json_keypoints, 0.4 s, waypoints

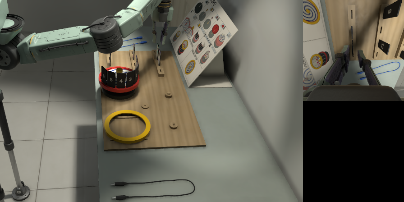R 799 176 120, -1 0 -100, -100 3 1, 22. Base. Camera 509 -1135 826, 17 77 -61, 99 -15 9
{"arm": {"points": [800.0, 176.8, 240.4, 819.5, 175.7, 120.1, 777.6, 176.9, 120.6]}, "base": [0.0, 0.0, 0.000]}

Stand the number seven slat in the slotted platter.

{"arm": {"points": [802.4, 177.9, 239.0, 818.7, 177.4, 119.0, 785.8, 178.0, 119.0]}, "base": [0.1, 0.0, 0.000]}
